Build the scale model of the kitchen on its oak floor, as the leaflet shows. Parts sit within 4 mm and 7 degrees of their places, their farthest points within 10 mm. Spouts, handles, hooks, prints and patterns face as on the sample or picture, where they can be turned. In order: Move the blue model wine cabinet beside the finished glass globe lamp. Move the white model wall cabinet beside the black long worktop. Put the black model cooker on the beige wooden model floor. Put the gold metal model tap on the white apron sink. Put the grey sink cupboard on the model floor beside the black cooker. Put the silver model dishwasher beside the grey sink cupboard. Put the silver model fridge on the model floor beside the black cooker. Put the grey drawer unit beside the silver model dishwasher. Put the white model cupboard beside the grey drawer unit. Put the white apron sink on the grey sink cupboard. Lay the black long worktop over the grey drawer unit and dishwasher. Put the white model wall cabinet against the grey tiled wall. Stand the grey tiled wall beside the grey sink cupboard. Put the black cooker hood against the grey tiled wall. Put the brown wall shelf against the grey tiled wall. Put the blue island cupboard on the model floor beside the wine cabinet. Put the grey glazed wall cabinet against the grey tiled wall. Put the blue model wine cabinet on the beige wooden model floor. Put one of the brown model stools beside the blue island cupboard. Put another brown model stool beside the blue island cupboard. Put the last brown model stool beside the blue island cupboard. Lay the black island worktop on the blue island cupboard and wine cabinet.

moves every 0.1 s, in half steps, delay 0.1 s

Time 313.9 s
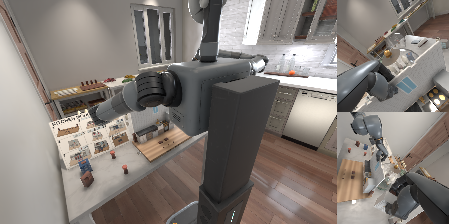C527 R532571514500600500400500504027t517523623i526571625m506563623r486543556e630538468 L464602479498600503558504418000t517462623i524445624m506446625r486457556e421571388

L500508498
L500510500
Rt502516496i499485496m500497499 L500510500
L500510498
hold
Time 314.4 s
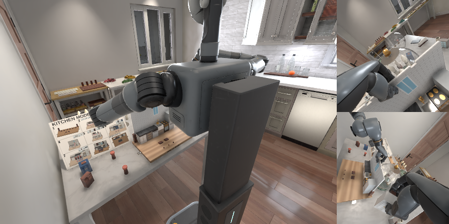C527 R532571514500600500400500504027t517523623i526571625m506563623r486543556e630538468 L464604479497600503558504418000t517462623i524445624m506446625r486457556e422571387

hold
L498508498
hold
hold
L500512500
L500518500
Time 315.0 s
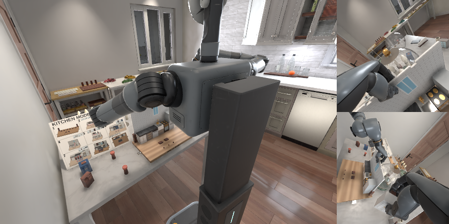C527 R532571514500600500400500504027t516523623i526570625m506563623r486543556e630538468 L464605479497600504558505418000t517462623i524445624m506446624r486457556e422572387

L502528500
L502538500
L504544500t505468484i499516493m500516491
L506544504
L508542507
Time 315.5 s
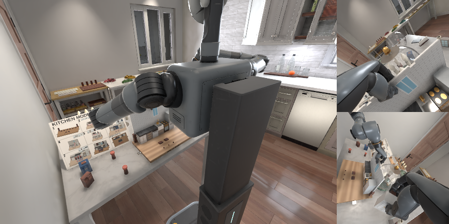C527 R532571513500600500400500504027t516523623i526570625m506563623r486543556e630538468 L463607478497600505558506419000t516461623i524445624m506446624r486457556e422573386

R505504510 L510542507496502498500
L512542505
R502502508 L512540503
hold
L508530503
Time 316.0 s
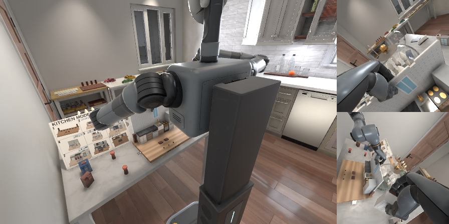C527 R532571513500600500400500504027t516523623i526570625m506563623r486543556e630538468 L464611479497600505558506419000t516461623i524445624m506446624r486457556e423574386

hold
R499502508 L508528503
L506526504
hold
hold
L504518502
